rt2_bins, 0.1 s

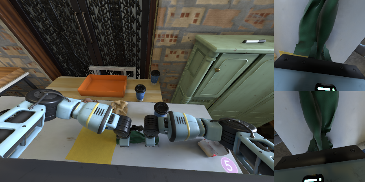R 348 -53 16, -1 0 -100, 100 5 -1, 15. L 339 76 15, 0 -1 -100, -100 -5 0, 15. Base. Head 3 45. Camera 161 4 629, 71 4 -71, 5 -100 0

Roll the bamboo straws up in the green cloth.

0 128 128 128 128 128 128 231 128 128 128 128 128 128 231 128 128 128 128 128
